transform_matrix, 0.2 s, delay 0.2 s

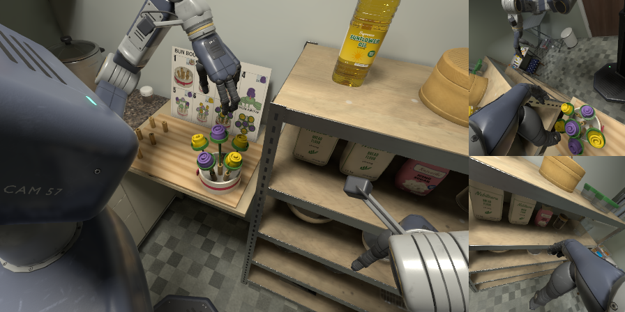R 422 -241 285, 9 14 -99, 98 -18 7, 96, tips 15 -12 123, 21 106 124, 4 106 125, -13 107 122, -28 104 102. L 401 201 373, 14 13 -98, 0 99 13, 70, tips 15 -4 124, 24 -89 125, 6 -89 125, -10 -40 66, -21 -39 60. Base. Camera 97 -196 699, 47 50 -72, 75 -66 3
right matrix: 0.167 0.982 0.092 0.422 0.973 -0.179 0.144 -0.241 0.158 0.065 -0.985 0.285; gripper: 0.096; thumb: 0.015 -0.012 0.123; index: 0.021 0.106 0.124; middle: 0.004 0.106 0.125; ring: -0.013 0.107 0.122; little: -0.028 0.104 0.102
left matrix: -0.990 -0.002 0.138 0.401 0.016 0.991 0.132 0.201 -0.137 0.132 -0.982 0.373; gripper: 0.070; thumb: 0.015 -0.004 0.124; index: 0.024 -0.089 0.125; middle: 0.006 -0.089 0.125; ring: -0.010 -0.040 0.066; little: -0.021 -0.039 0.060
base: 0.000 0.000 0.000

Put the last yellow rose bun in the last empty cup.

done
